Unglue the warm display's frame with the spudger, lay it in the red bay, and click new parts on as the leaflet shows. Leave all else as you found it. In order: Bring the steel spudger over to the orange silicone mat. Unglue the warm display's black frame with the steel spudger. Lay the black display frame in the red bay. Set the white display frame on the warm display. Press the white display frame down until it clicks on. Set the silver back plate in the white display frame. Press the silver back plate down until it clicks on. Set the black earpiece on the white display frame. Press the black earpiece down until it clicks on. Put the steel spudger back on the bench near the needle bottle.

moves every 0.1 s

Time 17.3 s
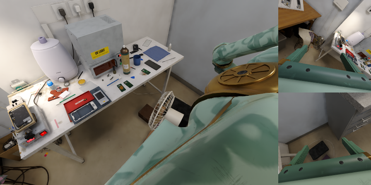C551 R623617381559577527541500409110e605523318 L384603184438541567557464574110e401510141 E454551

B540495505
B540495504
B541495505
B542495505
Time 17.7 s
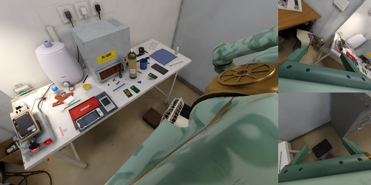C551 R623617381559577527541500409110e605523318 L384603184438541567557464574110e401510141 E454551

B542495505
B542494505
B543494505
B543494505
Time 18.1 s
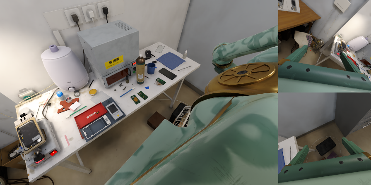C551 R623617381559577527541500409110e605523318 L384603184438540567557464574110e401510141 E454551

B542495505
B542495505
B541495505
B540495505
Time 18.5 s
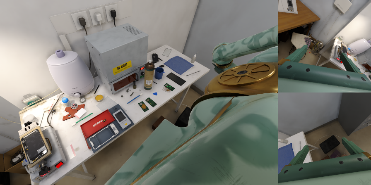C551 R623617381559577527541500409110e605523318 L384603184438541567557464574110e401510141 E454551

B539495505
B538495505
B537495505
B535495504
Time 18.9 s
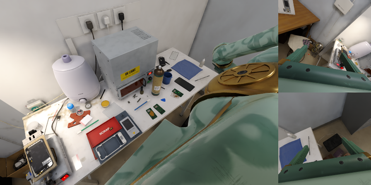C551 R623617381559577527541500409110e605523318 L384603184438541567557464574110e401510141 E454551

B533496504
B531496504
B529496503
B527496503
